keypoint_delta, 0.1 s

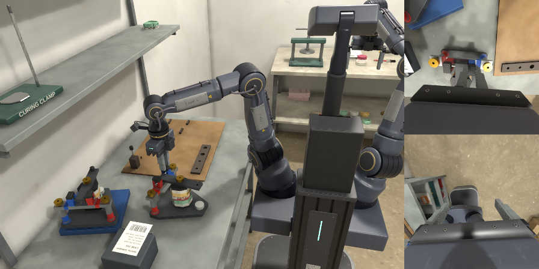R 633 487 1247, 0 100 0, 96 0 -27, 110. L -179 652 866, 0 100 0, 40 0 92, 17. Base. Camera 799, -4 53 85, 100 7 0

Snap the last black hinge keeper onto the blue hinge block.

R500500500 L500504501496500491503501507 B500500500
